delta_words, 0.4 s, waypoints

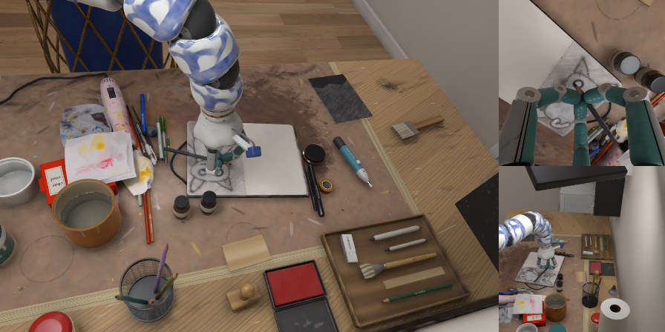R 36 589 414, 12 99 -2, -96 11 -27, 4, tips 0 -11 131, 11 6 131, -7 2 131. Camera 662, 14 81 57, 99 -16 0

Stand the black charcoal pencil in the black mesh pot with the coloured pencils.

R left 49 up 92 near 90 tipaway 2 ccw 16 tipright 27 close 4t500503498i493497496m506499496
